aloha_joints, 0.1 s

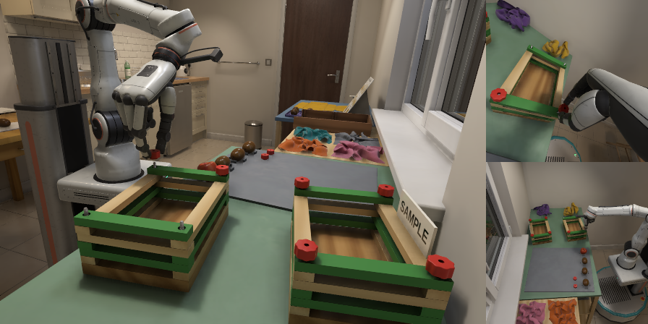R joints 29 -13 117 -63 84 64, 368 -311 151, 0 -1 -100, -26 -96 1, 9, tips 22 46 176, 22 89 178, 9 64 89, -14 61 80, -31 59 72. Torso joints 348. Base. Camera 689 -908 347, -18 93 -32, 98 20 4
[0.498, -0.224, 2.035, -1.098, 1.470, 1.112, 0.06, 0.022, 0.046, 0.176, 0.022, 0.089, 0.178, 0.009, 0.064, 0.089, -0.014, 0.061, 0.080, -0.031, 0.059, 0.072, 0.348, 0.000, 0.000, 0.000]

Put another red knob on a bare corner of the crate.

[0.490, -0.219, 2.039, -1.098, 1.465, 1.126, 0.00, 0.023, 0.058, 0.173, 0.023, 0.078, 0.175, 0.009, 0.063, 0.090, -0.015, 0.061, 0.080, -0.030, 0.059, 0.073, 0.348, 0.000, 0.000, 0.000]
